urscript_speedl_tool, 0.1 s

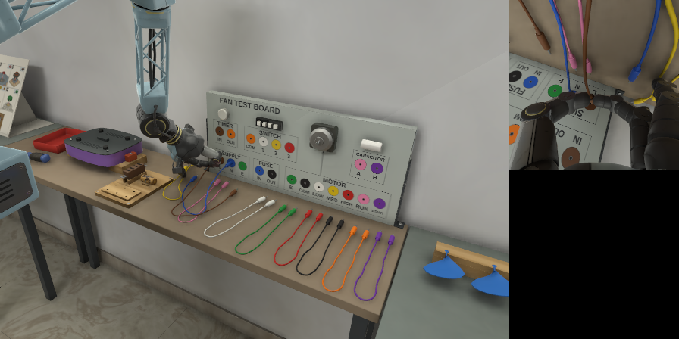R -139 538 1087, 48 74 47, -86 29 43, 4, tips 0 -18 160, 30 105 171, 0 8 160, -30 99 174. Camera 601, 1 45 89, 100 -2 0

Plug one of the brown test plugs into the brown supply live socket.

speedl(in_tool([-0.008, -0.034, 0.020, 0.18, -0.05, -0.02]), a=5)
rq_move(255)
set_thumb([0.000, 0.010, -0.019])
set_index([0.000, 0.000, 0.000])
set_middle([0.000, -0.011, -0.019])
set_ring([0.000, -0.016, 0.008])
